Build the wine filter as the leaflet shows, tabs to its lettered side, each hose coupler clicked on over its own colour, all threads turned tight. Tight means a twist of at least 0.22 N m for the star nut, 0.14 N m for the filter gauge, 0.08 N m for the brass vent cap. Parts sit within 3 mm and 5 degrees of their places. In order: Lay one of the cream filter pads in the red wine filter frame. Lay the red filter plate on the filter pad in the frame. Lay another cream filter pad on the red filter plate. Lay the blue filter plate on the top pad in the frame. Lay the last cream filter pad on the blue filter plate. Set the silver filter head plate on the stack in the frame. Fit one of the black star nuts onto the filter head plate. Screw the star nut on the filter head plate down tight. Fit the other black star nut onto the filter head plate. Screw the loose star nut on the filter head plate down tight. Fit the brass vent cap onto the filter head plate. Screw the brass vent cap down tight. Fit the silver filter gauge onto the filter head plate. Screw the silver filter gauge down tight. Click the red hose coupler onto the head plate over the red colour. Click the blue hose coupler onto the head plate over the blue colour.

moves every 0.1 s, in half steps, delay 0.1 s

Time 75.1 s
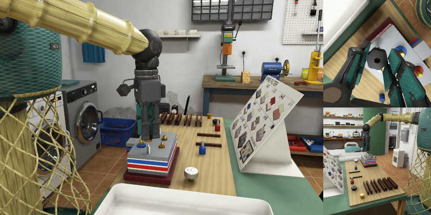C516 R491561405501600500466501594034e399466335

R500498500
hold
hold
R501508504
R501516504
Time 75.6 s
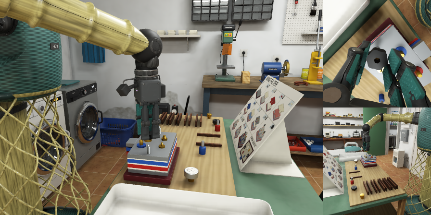C516 R491561405500600500466500594034e399466335

R501518504
R500514503
R499514501
R499512501
R500508503
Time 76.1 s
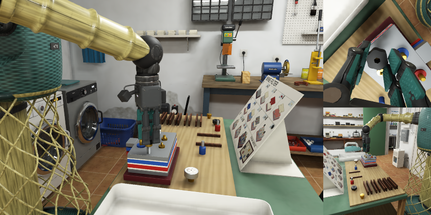C516 R491565405500600500466500594034e400467336

hold
hold
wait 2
R499506501
R499512501
R500514500
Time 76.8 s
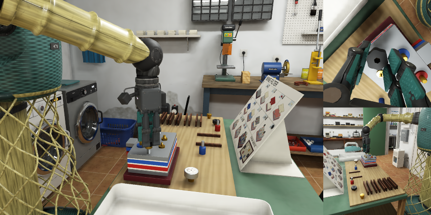C516 R491567405500600500466500594034e401468336

R501514501500506500500
R500508503500540500500
R500502503501578499500e500506500
R500502503501598499500
R499502501501602499500e494512497
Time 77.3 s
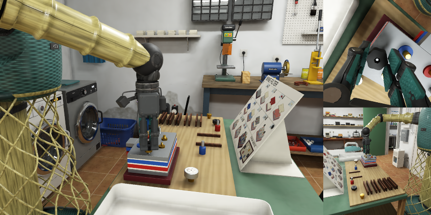C516 R491569405500600500496500600034e401469336

R500502503501600499500
R500502503501600499500
R500502503500602497500
R500502503500602497500
R500502503501600499500e493512496
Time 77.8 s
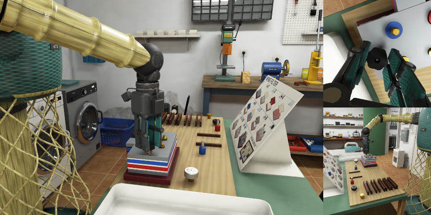C516 R491569405500600499578500562034e401470336

R500502503503600497500
R500502503501602496500
R500502503500602497500
R500502503500600497500
R500502503500600497500
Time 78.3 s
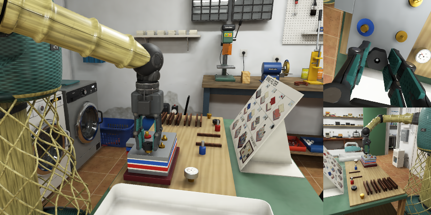C516 R491569405499600500596500473034e401471336

R501502501500602497500
R501502501500602497500e493514496
R501502501499600496500
R501502501499600496500
R501502501500602497500
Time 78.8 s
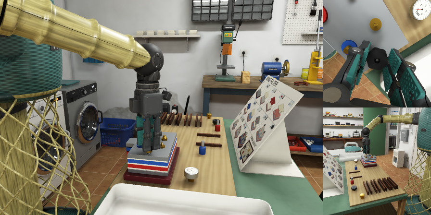C516 R491569405499600500535500406034e400472336

R501502501500602497500
R501502501500600497500
R501502501500600497500e497512497
R501502501500602497500
R501502501500602497500
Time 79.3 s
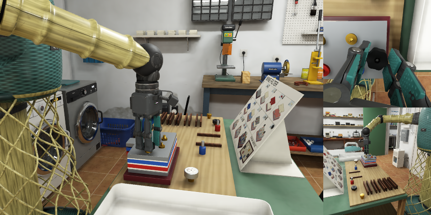C516 R491570405500600500445500417034e400473336

R501502501500600497500
R501502501501600499500e497510497
R501502501501602499500
R501502501500602497500
R501502501500600497500
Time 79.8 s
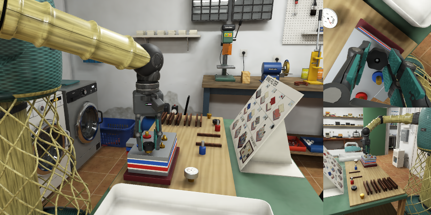C516 R491570405499600500400499496034e400475336

R501502501501590496500e493508496
R500502500500556497500
hold
hold
hold
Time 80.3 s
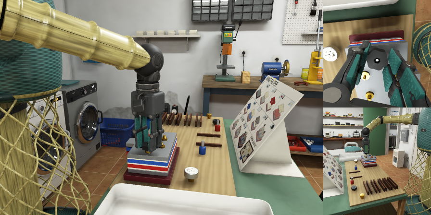C516 R491570405499600500417499555034e400475335

R501502501499500499510
hold
hold
hold
R497498500499490499500
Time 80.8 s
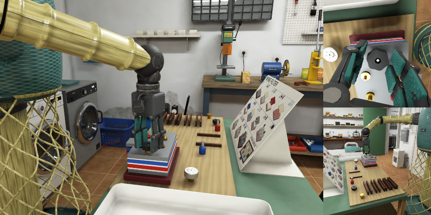C516 R491570405500600500417500555044e400475335

R499498501500454500500
R499500501500418500500
R501500501500402500500e499498499
R501498501499400501500
R499498501499398501500
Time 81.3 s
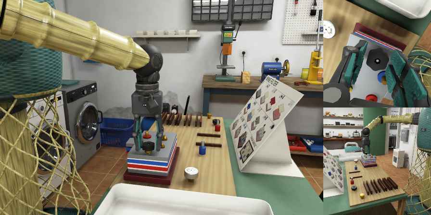C516 R491570405500600500400500498044e400475335

R500498503500398500500e500500500
R499500501500400500500
R500502500499400501500
R500500500499400501500
R500500503499400501500e499502499
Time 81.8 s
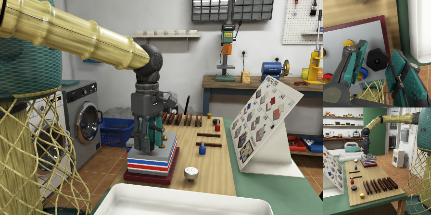C516 R491570405500600500444500417044e400473336

R500498503499400501500
R499498501499400501500
R500498500500400500500
R501498501500400500500e501500501
R499500501499400501500
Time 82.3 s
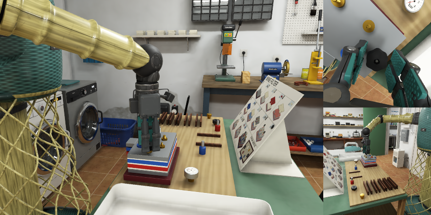C516 R491570405501600500534500406044e400472336

R499500501499400501500
R500498503499398501500e500500500
R500500503499398501500
R499500501500400503500
R500498500499400501500
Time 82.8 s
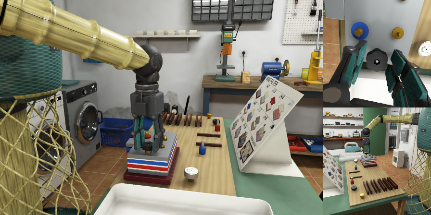C516 R491570405501600500596499474044e400472336

R501498501499400501500
R500498503499400501500e499502499
R500500503499400501500
R499502501499400501500
R500498500500400500500
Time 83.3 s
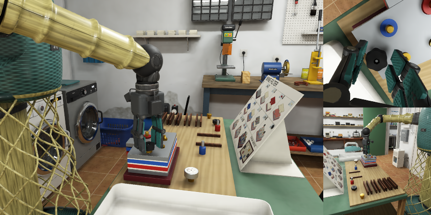C516 R491570405500600500578500563044e401471336

R499498501500400503500
R499498501499400501500e500502500
R501500501500422500481
R500500500500462500500
hold
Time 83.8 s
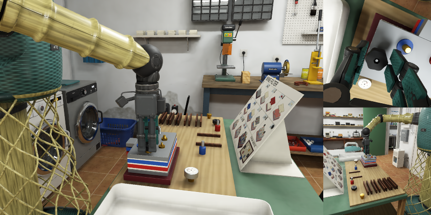C516 R491570405500600500508500600035e401470336

hold
R500498503500522500500
R500498503500562500500
R500498503500592500500
R500498503500600500500e499508499
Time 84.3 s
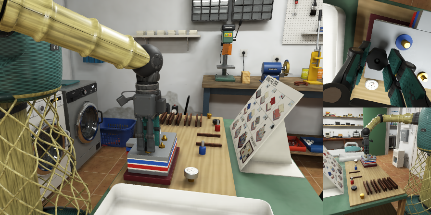C516 R491570405500600500536500593034e401470336

R500498503501600499500
R500498503500602497500
R500498503500602497500
R500498503501600499500
R500498503501600499500e493510496
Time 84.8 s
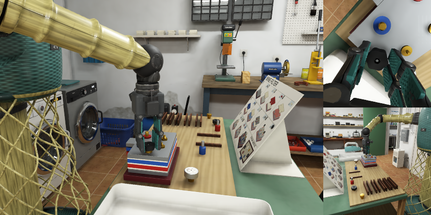C516 R491570405500600499597500525034e401470336

R500498503501600496500
R500498503501600496500
R500498503500600497500
R500498503500600497500
R500498503499602496500
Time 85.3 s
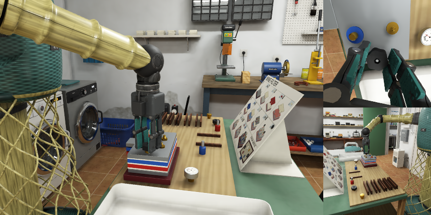C516 R491570405499600500577501436034e401472336

R501498501499602496500
R501498501499600496500
R501498501500600497500e494516497
R501498501500600497500
R501498501500600497500
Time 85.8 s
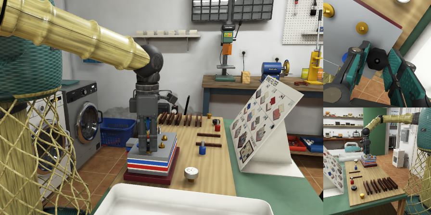C516 R491570405500600501493501400034e400473336

R501498501499600499500
R501498501499602499500e499506499
R501498501500602497500
R501498501500600497500
R501498501499600499500
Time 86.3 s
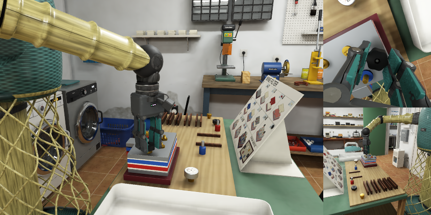C516 R491570405500600500415500448034e400474335

R501498501500602497500e499508499
R501498501500602497500
R500498500500600497500
R500498500500596497500
R500498500500564497500e497506497
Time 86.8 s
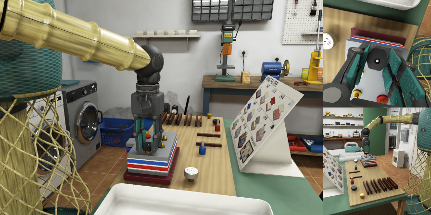C516 R491570405499600500408499538034e400475336

hold
hold
hold
R500498500497500497510
hold
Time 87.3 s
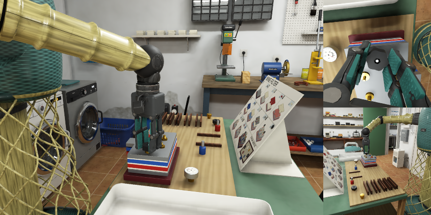C516 R491570405499600501417499555034e400475335

hold
hold
R500500503500480500500
R500500503500442500500
R500500503499412501500
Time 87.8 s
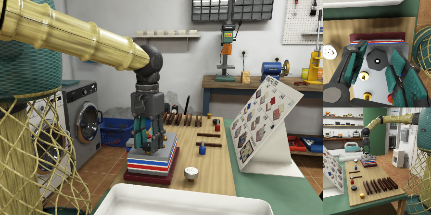C516 R491570405500600500411500545044e400475335

R499498501499400501500e499500499
R499498501499400501500
R499500501500400500500
R501498501500400500500
R500500500499400501500
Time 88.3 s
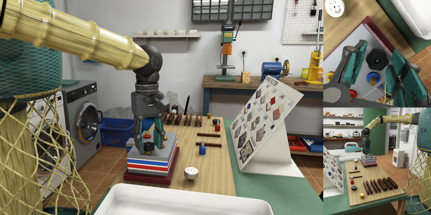C516 R491570405501600500410501456044e400474335

R500500503499398501500e501504499
R500498503499398501500
R500500500499400501500
R500500500499400501500
R499498501499400501500e501502501
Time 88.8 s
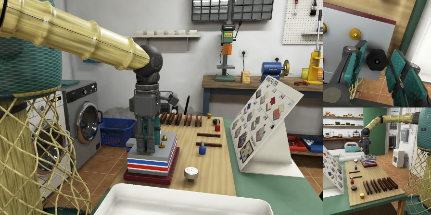C516 R491570405501600500484500401044e400473336

R500498503499400501500
R499498501500400503500
R501498501501400501500
R500500503500400500500e500496500
R499500501499400501500
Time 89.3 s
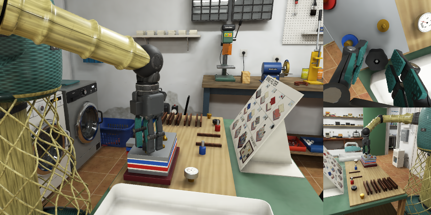C516 R491570405500600500564500423044e401472336

R499500501499398501500e500502500
R501500501499398501500
R500498500499400501500
R500496503500400500500
R500500503500400500500e500498500
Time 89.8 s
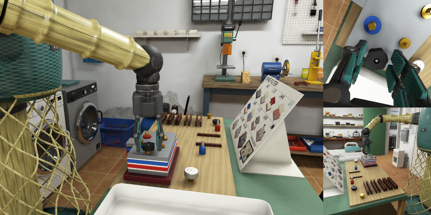C516 R491570405501600500599500517044e401471336

R499500501499400501500
R500500500499400501500
R501500501499400501500e500502500
R499498501499400501500
R499498501499402501481
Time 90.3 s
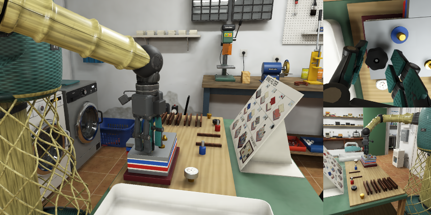C516 R491571405501600500544500590044e401470336

R501496501499434501500
R500500503499474501500
hold
R499500501500502500500
R499500501500534500500
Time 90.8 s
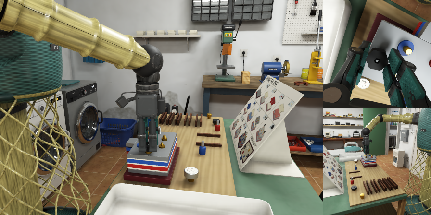C516 R491570405500600500506500600034e401469336

R499500501500576500500e499506499
R500500503501596499500
R500500503501602499500
R500500503500602497500e500506500
R500500503500602497500
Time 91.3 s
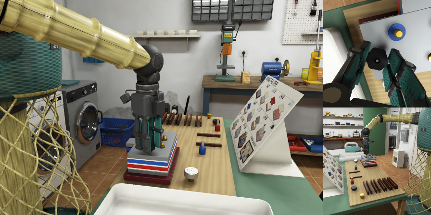C516 R491570405500600500572500569034e401470336

R500500503503602497500
R500500503503602497500e496510499
R500500503501600496500
R500500503501600496500
R500500503500602497500
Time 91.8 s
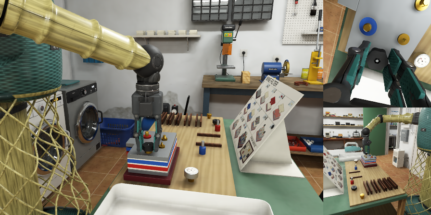C516 R491570405499600500598500482034e401471336

R500500503500600497500
R500500503500600497500e493510496
R500500503499600496500
R501500501499602496500
R501500501500602497500
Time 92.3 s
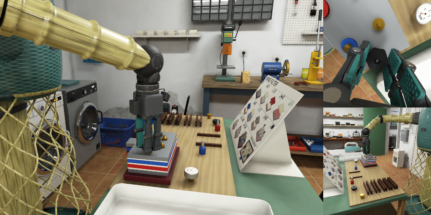C516 R491570405500600500543500410034e401472336

R501500501500600497500e494510497
R501500501500600497500
R501500501500600497500
R501500501499600499500
R501500501500602497500e500508500
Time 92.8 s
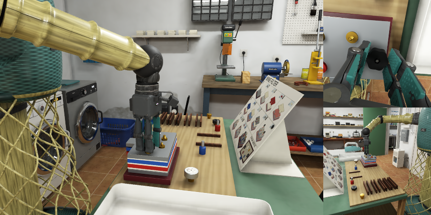C516 R491570405500600500452500413034e400473336

R501500501500602497500
R501500501500600497500
R501500501500600497500
R501500501500600497500e497508497
R501500501500600497500
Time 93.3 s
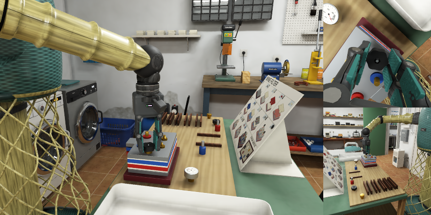C516 R491571405499600500401499489034e400474336

R500500500500602497500
R500500500500590497500
R500500500499550496500
hold
R500500500500502497500
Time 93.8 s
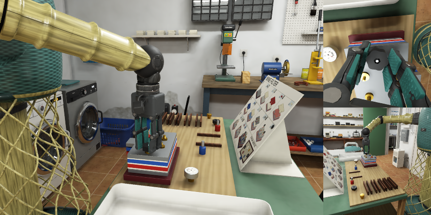C516 R491571405500600500416499555034e400475336

hold
R500500500499500499500
R501500501499500499510
hold
hold
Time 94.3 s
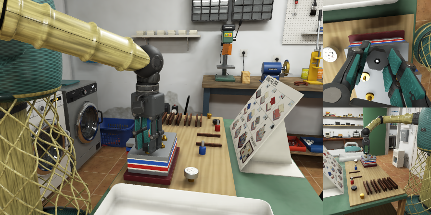C516 R491571405500600501417500556039e400475335

hold
R499498501499486499500
R499498501500450500500e499504499
R499498501499416501500
R500500500499402501500
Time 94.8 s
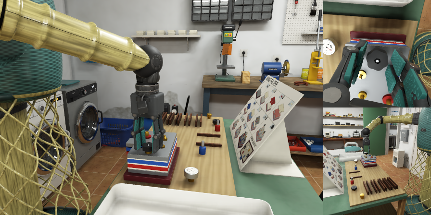C516 R491571405500600500406500533044e400475335

R501498501499400501500e503498500
R500500503499400501500
R499500501500398500500
R499498501500398500500
R499498501499400501500e499502499
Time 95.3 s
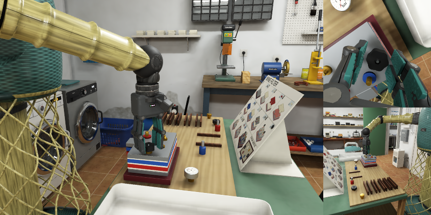C516 R491571405501600500418501442044e400474336

R499500501499400501500
R500502500499400501500
R501500501499400501500
R500498503499400501500e500500500
R500498503499400501500
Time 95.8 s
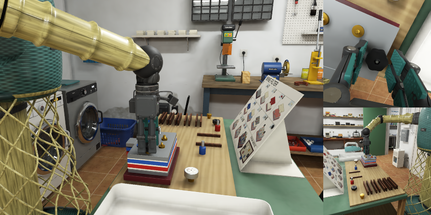C516 R491571405500600500499500400044e400473336

R499498501500400503500
R500498500500400503500
R499500501500400500500
R500498503500398500500e500502500
R500498503499398501500
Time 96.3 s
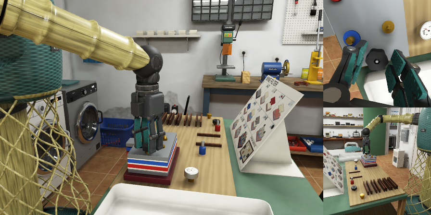C516 R491571405501600500581499441044e401472336

R500500500499400501500
R500502500499400501500
R500500503500400500500e501502501
R500498503500400500500
R499498501499400501500
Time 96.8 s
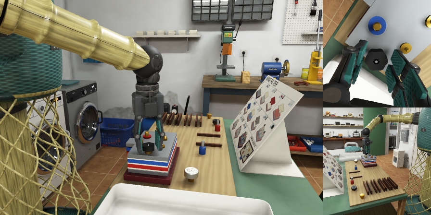C516 R491571405501600500595499531044e401471336

R500498500499400501500
R501500501499400501500e500502500
R499500501499400501500
R499500501499400501481
R501498501499426501500
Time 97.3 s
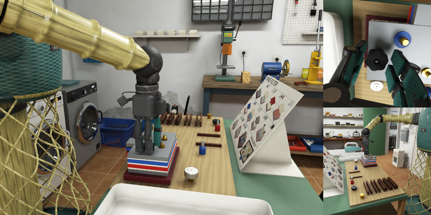C516 R491571405501600500530500595044e401470336

R500498503500466500500
R500498503500492500500
hold
R500498503500528500500
R500500503500568500500e497506497
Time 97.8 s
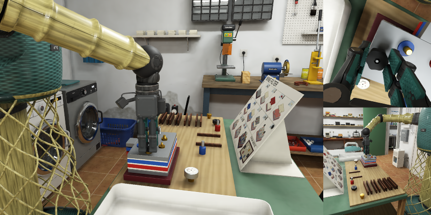C516 R491571405500600500508500600034e401469336

R500500503501594499500
R500500503501600499500
R500500503501602499500e494508497
R500500503500602497500
R500498503500602497500
